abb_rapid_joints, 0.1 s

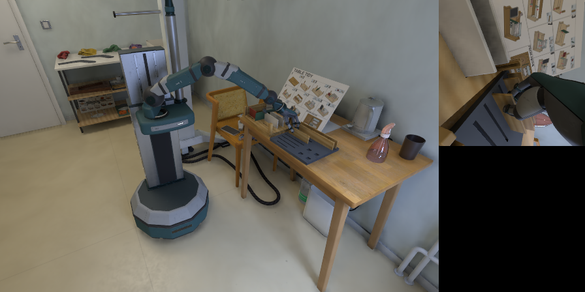R joints -62 56 67 11 -45, 438 669 797, 52 5 -86, -11 99 0, 1, tips 15 40 124, 24 55 125, 6 55 125. Torso joints 499. Base. Camera 1328 -183 1475, -76 34 -56, 42 91 -2
MoveAbsJ [-61.5,55.9,66.6,10.8,-45.3], vmax, fine, tool0;
g_MoveTo 0.9;
Set_thumb [15.1,39.5,123.8];
Set_index [23.9,55.5,124.9];
Set_middle [6.2,55.4,124.7];
Set_torso [498.9];
Set_base [0.0,0.0,0.0];

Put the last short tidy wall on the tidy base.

g_MoveTo 0.1;
Set_thumb [17.2,58.1,116.3];
Set_index [21.8,46.5,122.2];
Set_middle [5.7,47.9,120.9];
